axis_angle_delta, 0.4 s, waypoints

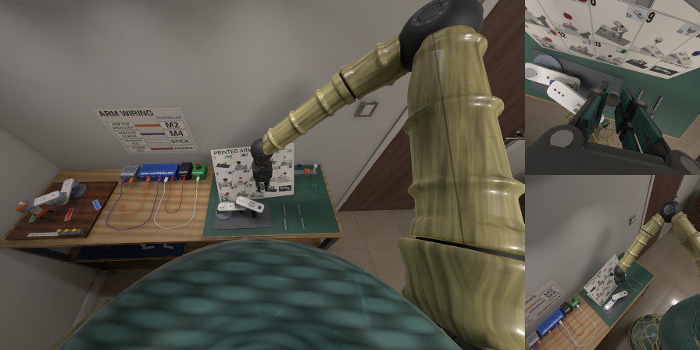R 587 36 198, 0 0 -100, 15 -99 0, 20. Head 4 52. Camera 125 5 883, 61 4 -79, 7 -100 0

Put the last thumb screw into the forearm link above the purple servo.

position: -3.5 6.6 0.7; rotation: 0.01 0.02 1.00 18.0; gripper: 0.0
head: 0.1 0.0
